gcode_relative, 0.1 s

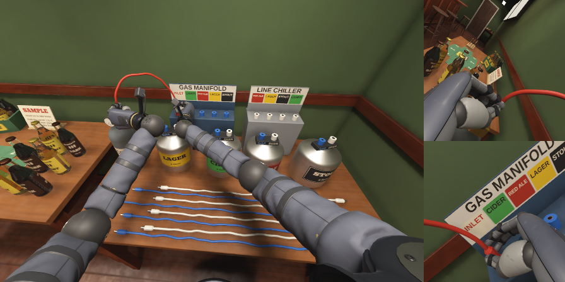R 839 -47 276, 85 47 -24, 50 -86 7, 9, tips 14 35 124, 25 59 126, 6 60 126, -10 42 56, -22 42 51. L 757 168 356, 98 9 -20, 8 -99 -8, 0, tips 16 -52 121, 25 -53 126, 6 -48 124, -10 -40 66, -21 -39 59. Base. Camera 130 -24 681, 71 -20 -68, -27 -96 0

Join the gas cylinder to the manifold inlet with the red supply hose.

T1 G91 G1 X-0.3 Y0.1 Z-1.6 A0.0 B0.0 C0.0 S0.0
T2 G91 G1 X-1.2 Y-2.3 Z2.2 A0.1 B-0.2 C-0.2 S0.0
T2 M100 (middle) 0.1 -0.9 0.3
